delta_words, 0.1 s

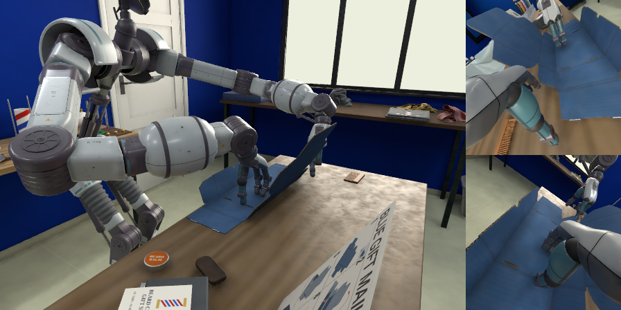R 64 436 866, -2 100 -3, 62 4 79, 68, tips 22 14 153, 30 103 155, 6 102 155. L 319 424 1087, 0 100 -2, 26 2 97, 85, tips 21 14 152, 22 -129 153, 9 -55 93. Base. Camera 461, 0 33 94, 100 -1 0

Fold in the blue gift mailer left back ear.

R left 2 down 14 tipnear 2 tipleft 1 open 6t500500500i501511500m500501501 L right 2 down 3 tipaway 0 open 1t500500501i500500501m500500500 B500500500
